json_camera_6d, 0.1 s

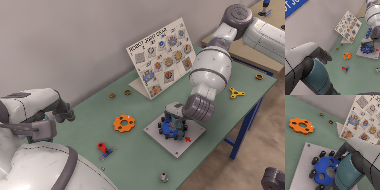R 141 142 963, 5 72 69, -39 -62 68, 68, tips 22 -3 154, 21 115 155, 9 56 79. L -163 94 415, 9 71 70, 8 69 -72, 119, tips 21 14 152, 30 -130 154, 6 -130 154. Base. Camera 820, -9 -71 -70
{"right": {"position": [0.141, 0.142, 0.963], "rotation": [-0.920, 0.299, -0.253, -0.389, -0.622, 0.679], "gripper": 0.068, "thumb": [0.022, -0.003, 0.154], "index": [0.021, 0.115, 0.155], "middle": [0.009, 0.056, 0.079]}, "left": {"position": [-0.163, 0.094, 0.415], "rotation": [0.993, -0.121, -0.005, 0.081, 0.692, -0.717], "gripper": 0.119, "thumb": [0.021, 0.014, 0.152], "index": [0.030, -0.130, 0.154], "middle": [0.006, -0.130, 0.154]}, "base": [0.000, 0.000, 0.000]}

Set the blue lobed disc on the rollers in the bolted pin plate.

{"right": {"position": [0.141, 0.143, 0.964], "rotation": [-0.920, 0.299, -0.252, -0.388, -0.620, 0.682], "gripper": 0.053, "thumb": [0.021, 0.006, 0.155], "index": [0.022, 0.107, 0.156], "middle": [0.009, 0.056, 0.079]}, "left": {"position": [-0.163, 0.094, 0.415], "rotation": [0.993, -0.121, -0.005, 0.081, 0.692, -0.717], "gripper": 0.119, "thumb": [0.021, 0.014, 0.152], "index": [0.030, -0.130, 0.154], "middle": [0.006, -0.130, 0.154]}, "base": [0.000, 0.000, 0.000]}
